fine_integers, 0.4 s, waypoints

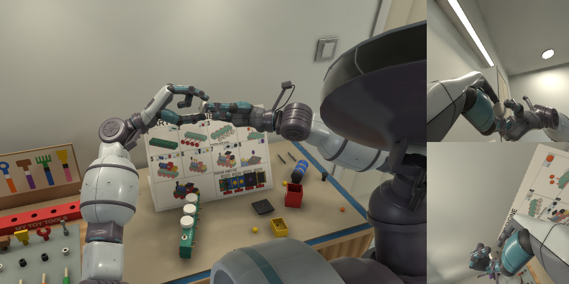R 749 50 355, 16 96 24, 82 1 -58, 19, tips 22 30 154, 23 84 155, 9 56 79. L 754 69 361, -18 -96 -21, -32 25 -91, 19, tips 21 -30 153, 23 -83 155, 9 -54 88. Base. Camera -66 326 822, 78 -28 -56, -33 -94 2
74858,4961,35496,-12833,-5206,-9262,1930,2192,3028,15355,2270,8382,15500,895,5615,7861,75436,6917,36143,2025,-21984,17242,1875,2144,-2950,15308,2297,-8333,15450,897,-5398,8822,0,0,0

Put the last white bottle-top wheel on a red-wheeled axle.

74853,4929,35499,-12836,-5205,-9260,1636,2291,3029,15355,2270,8283,15500,897,5536,7895,75441,6934,36155,2037,-21992,17220,418,2207,-3623,15140,2372,-7791,15298,900,-5415,8260,-1,0,-1
